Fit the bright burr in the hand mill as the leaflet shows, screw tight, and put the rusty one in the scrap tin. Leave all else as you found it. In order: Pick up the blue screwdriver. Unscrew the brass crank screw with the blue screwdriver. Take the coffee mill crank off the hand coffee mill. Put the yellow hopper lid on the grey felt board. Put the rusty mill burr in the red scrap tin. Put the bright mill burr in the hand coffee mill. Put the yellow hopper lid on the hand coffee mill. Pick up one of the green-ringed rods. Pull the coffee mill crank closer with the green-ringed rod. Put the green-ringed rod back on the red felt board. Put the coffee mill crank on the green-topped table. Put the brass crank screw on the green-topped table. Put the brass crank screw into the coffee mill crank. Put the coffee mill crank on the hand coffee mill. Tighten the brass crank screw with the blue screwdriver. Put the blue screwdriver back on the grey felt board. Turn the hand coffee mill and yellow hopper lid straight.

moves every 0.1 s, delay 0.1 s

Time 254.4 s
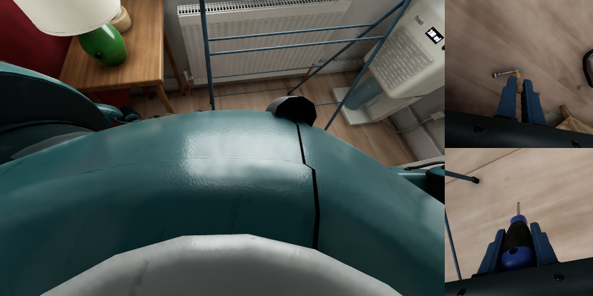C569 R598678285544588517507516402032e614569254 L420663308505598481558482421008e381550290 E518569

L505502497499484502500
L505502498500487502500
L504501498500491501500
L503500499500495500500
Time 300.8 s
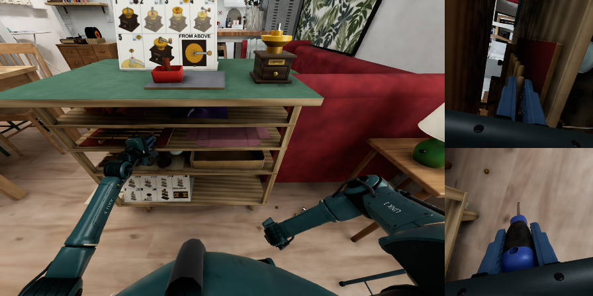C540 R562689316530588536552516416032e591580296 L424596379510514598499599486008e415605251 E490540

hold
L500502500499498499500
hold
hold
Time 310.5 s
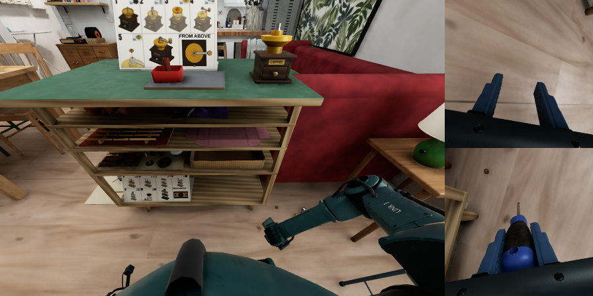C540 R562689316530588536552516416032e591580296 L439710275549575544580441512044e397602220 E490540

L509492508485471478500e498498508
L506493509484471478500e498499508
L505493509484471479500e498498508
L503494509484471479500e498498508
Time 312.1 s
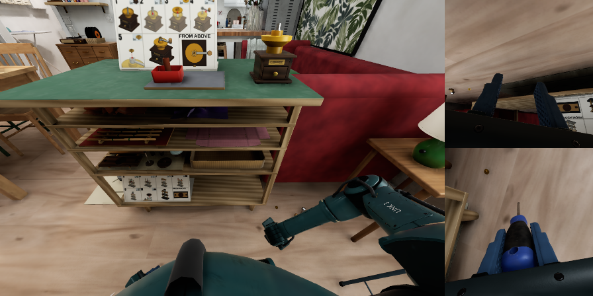C540 R562689316530588536552516416032e591580296 L432710279533574558419490558044e394599229 E490540

L482519470487480496500e501502497
L482519466487482498500e501502496
L481518462488485500500e502502495
L481518459489487501500e503502494
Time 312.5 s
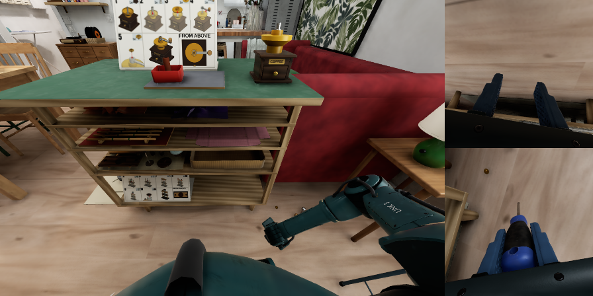C540 R562688316530588536552516416032e591579296 L424718266521583551406503534044e394600228 E490540

L482517457489488502500e503503493
L483515457489490503500e503503492
L483513459490492503500e502503492
L485511462492493503500e503503493
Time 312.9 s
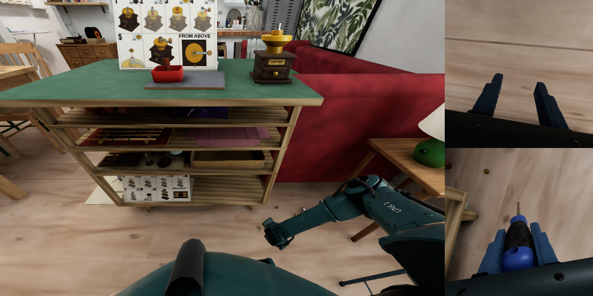C540 R562689316531588536552516416032e591580296 L416725248511591540402504517044e396601225 E490540

L487508468493494503500e502503494
L490506473494496503500e502502495
L491505480496497502500e501502497
L494503487498498502500e501501498
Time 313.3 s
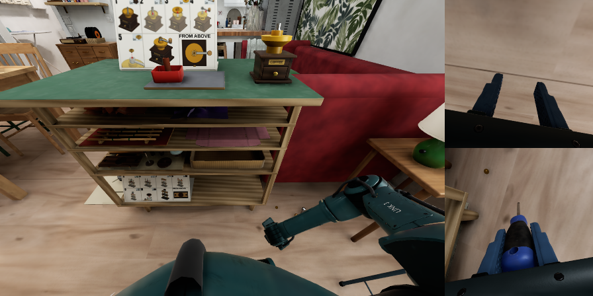C540 R562689316530588536552516416032e591580296 L411728235504595532400501510044e396602222 E490540

L497501493
L500500497499500500500
hold
hold
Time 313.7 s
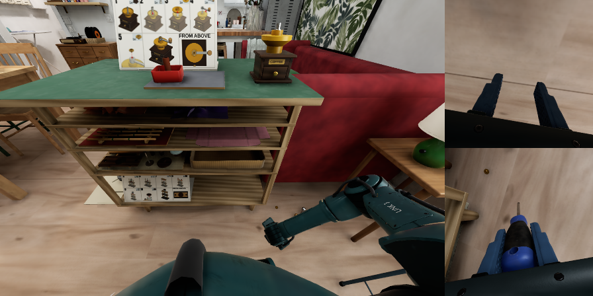C540 R562688316530588536552516416032e591580296 L410728232503595531400500508044e396602222 E490540

hold
B500500498
B500500493
B499501484
B498502474
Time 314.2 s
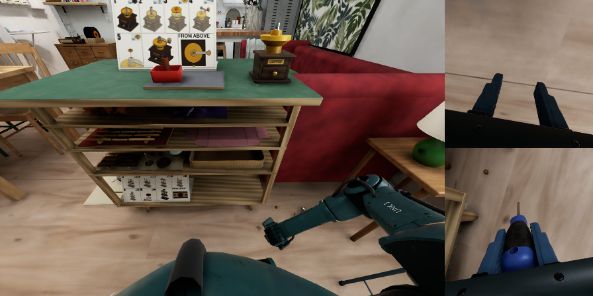C540 R562688316531588536552516416032e592580295 L410728232503595531400500508044e396602223 E490540

B497502465
B497502456
B497503448
B497504440
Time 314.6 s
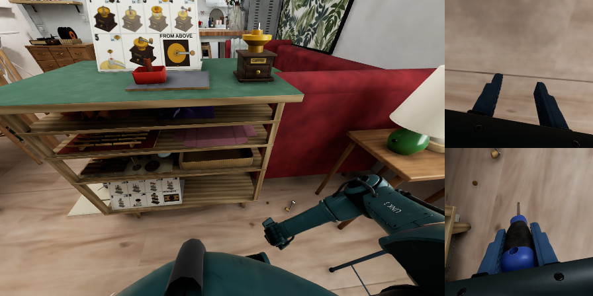C540 R562688316530588536552516416032e592580294 L410728232503595531400500508044e396602224 E490540

B496504434
B496504428
B495504424
B495504420
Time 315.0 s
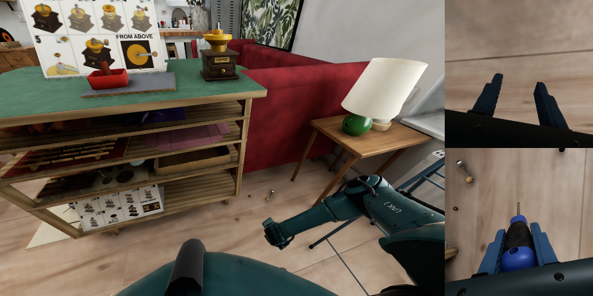C540 R562688316530588536552516416032e593580293 L410728232503595531400500508044e396602225 E490540

B495504418
B495505417
B495505417
B495505418
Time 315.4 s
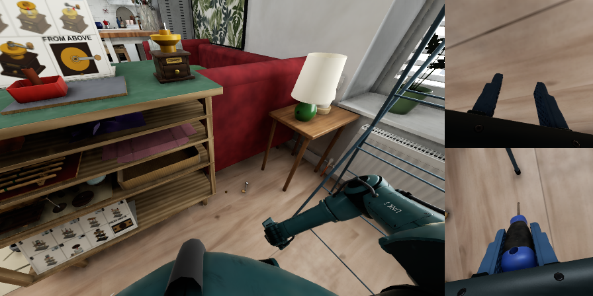C540 R562688316530588536552516416032e593580293 L410728232503595531400500508044e396602225 E490540

B495505420
B495504424
B496504429
B497504434
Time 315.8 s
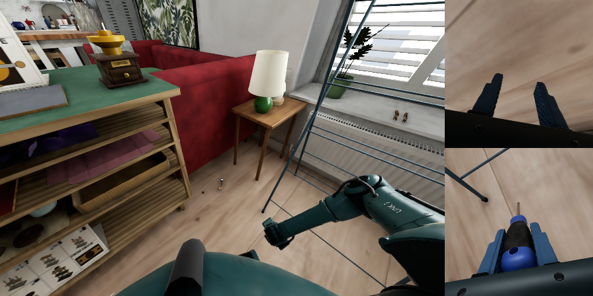C540 R562688316530588536552516416032e593580293 L410728232503595531400500508044e396602225 E490540

B497504440
B497503448
B497502456
B497501465
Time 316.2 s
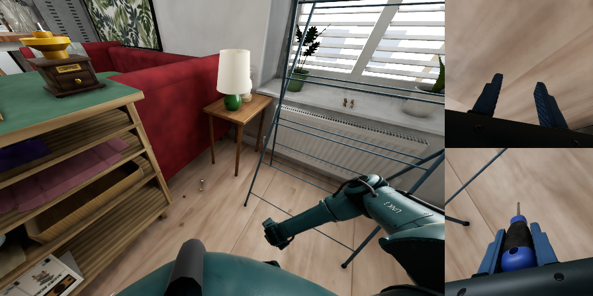C540 R562688316530588536552516416032e592580294 L410728232503595531400500508044e396602223 E490540

B498501474
B499501484
B500501493
B502500493
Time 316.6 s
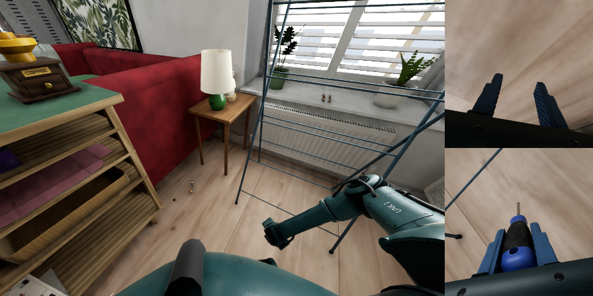C540 R562688316530588536552516416032e591580296 L410728232503595531400500508044e396602222 E490540

B504500484
B507500470
B510500458
B513500447
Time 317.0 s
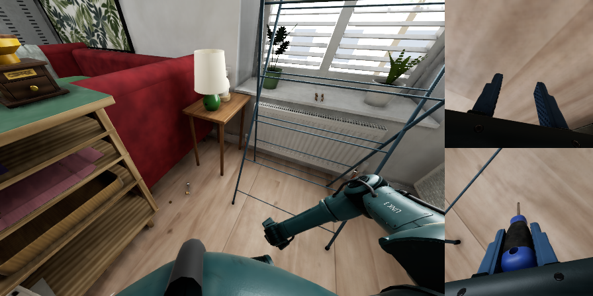C540 R562688316531588536552516416032e592580295 L410728232503595531400500508044e396602225 E490540

B516500438
B517500431
B519500426
B519500422
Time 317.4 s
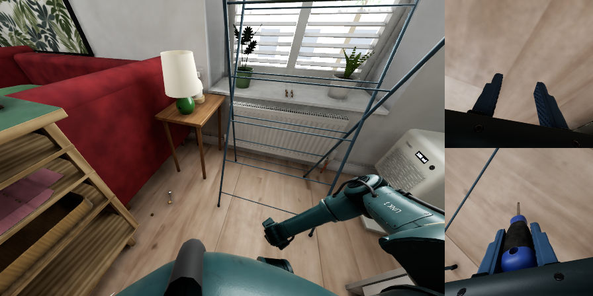C540 R562688316530588536552516416032e593580294 L410728232503595531400500508044e396602226 E490540

B520499420
B519499421
B519499424
B517500429
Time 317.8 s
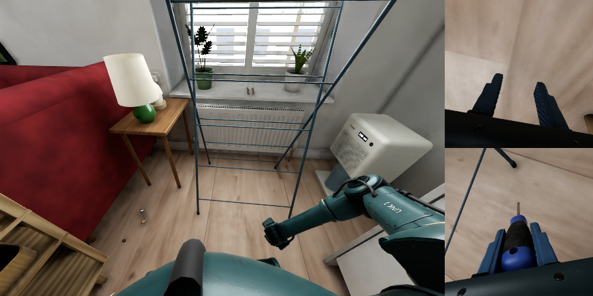C540 R562688316530588536552516416032e593580294 L410728232503595531400500508044e396602226 E490540

B516500436
B514500444
B511500454
B508500466
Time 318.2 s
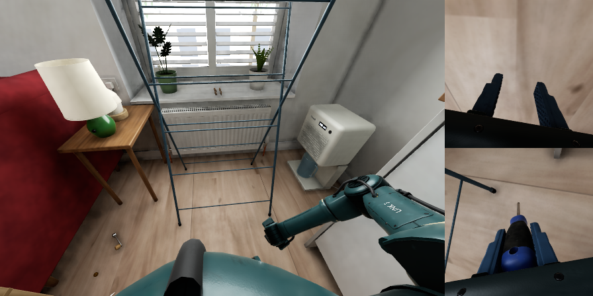C540 R562688316530588536552516416032e592580295 L410728232503595531400500508044e396602224 E490540

B505500478
B503500490
hold
hold
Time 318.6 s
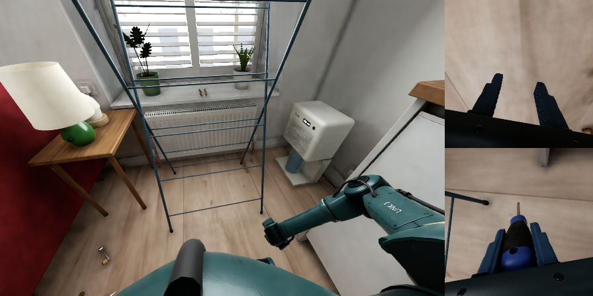C540 R562688316530588536552516416032e591580296 L410728232503595531400500508044e396602222 E490540

hold
hold
E506500
E527504
E558509
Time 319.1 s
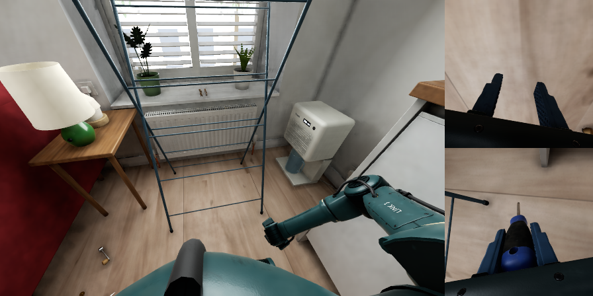C540 R563688315531588535551516415032e592580295 L410728233503595531400500510044e396602223 E491540

E593514
E619518
E633520
E631520
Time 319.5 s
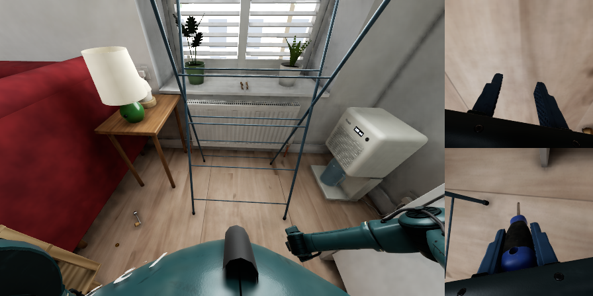C544 R593687285542588521516516403032e612578256 L420726267514595527411500546044e404600263 E513543

E614518
E584513
hold
hold
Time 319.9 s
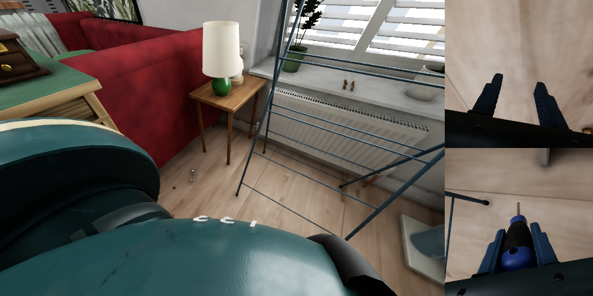C548 R610685238547588500470516406032e614576204 L448725299525595518441500581044e431599303 E539548

hold
hold
hold
hold
hold
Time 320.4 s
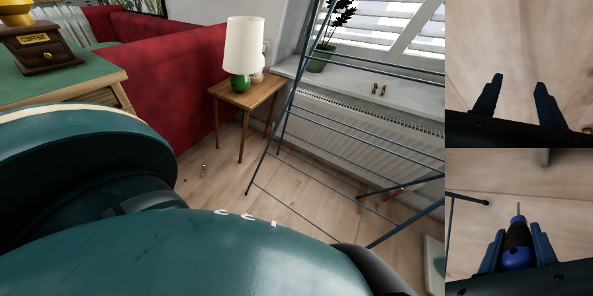C548 R610685233547588498466516407032e612576199 L451725302526595517445500584044e434598306 E542548

B501501498
B506506487
B515512471
B524519454
B531524442
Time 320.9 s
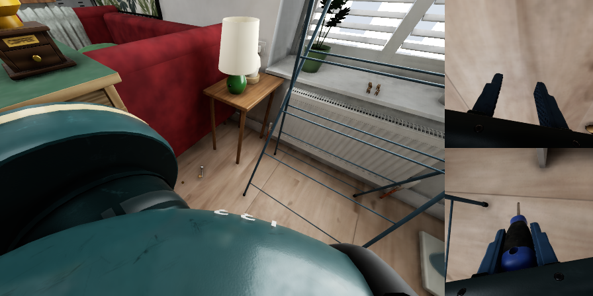C548 R610685233547588498466516407032e612576198 L451724302526595517445500584044e436598309 E542548

B535528433
B536529430
B535527433
B531524441
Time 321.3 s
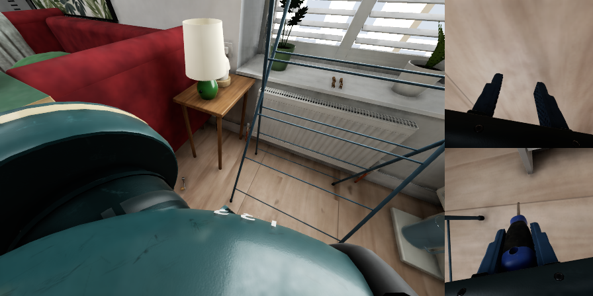C548 R610685233547588498466516407032e612576198 L451725302526595517445500584044e437598310 E542548

B525520452
B517514467
B508506484
B501503496
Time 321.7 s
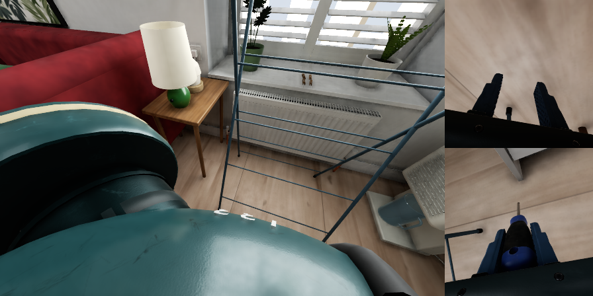C548 R610685233547588498466516407032e613576198 L451725302526595517445500584044e435598306 E542548

B499505500
B499512499
B500518497
B500523496
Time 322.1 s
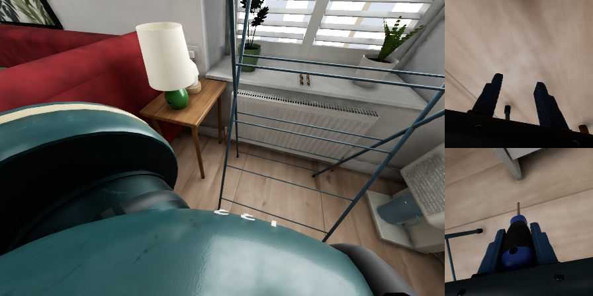C548 R610685234547588498466516407032e612576199 L451724302526595517445500584044e433598307 E542548

B500528495
B500531495
B500534495
B500536494
